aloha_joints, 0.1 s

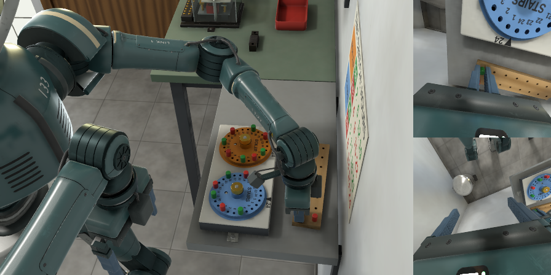R joints 102 34 -79 119 -73 100 -92, 344 -92 247, 0 0 -100, 0 100 0, 110. L joints 71 31 -78 76 -109 86 -125, 555 182 29, 6 1 -100, -19 98 0, 11. Torso joints 413. Base. Camera 653 -405 885, -31 62 -72, 93 36 -9
[1.243, 0.541, -1.365, 1.327, -1.899, 1.501, -2.187, 0.10, 1.774, 0.590, -1.382, 2.076, -1.273, 1.748, -1.613, 1.00, 0.413, 0.000, 0.000, 0.000]

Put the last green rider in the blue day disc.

[1.268, 0.552, -1.355, 1.354, -1.883, 1.533, -2.176, 0.06, 1.774, 0.590, -1.382, 2.076, -1.273, 1.748, -1.613, 1.00, 0.413, 0.000, 0.000, 0.000]
